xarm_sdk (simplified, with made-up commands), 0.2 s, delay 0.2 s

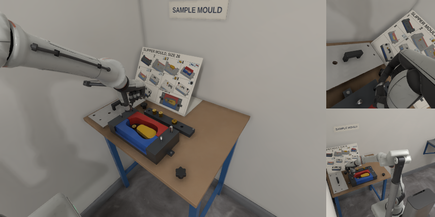R 593 250 80, 5 3 -100, 86 50 6, 0, tips 24 51 153, 26 77 156, 10 64 89, -14 61 79, -31 59 72. Base. Camera 226 -292 525, 60 54 -59, 64 -77 -6
arm.set_servo_cartesian([593.4, 250.3, 79.9, 176.8, 0.2, 120.0])
arm.set_gripper_position(0)
arm.move_thumb(24.0, 50.7, 153.3)
arm.move_index(26.2, 77.4, 156.3)
arm.move_middle(9.5, 63.9, 89.0)
arm.move_ring(-14.2, 60.6, 79.2)
arm.move_little(-31.2, 59.2, 71.8)
base.move(0.0, 0.0, 0.0)

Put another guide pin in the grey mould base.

arm.set_servo_cartesian([593.0, 249.8, 64.7, 177.0, 0.2, 120.0])
arm.set_gripper_position(3)
arm.move_thumb(27.7, 67.2, 146.4)
arm.move_index(30.1, 59.7, 146.4)
arm.move_middle(9.5, 64.0, 89.0)
arm.move_ring(-14.8, 60.3, 79.5)
arm.move_little(-30.3, 58.5, 72.7)
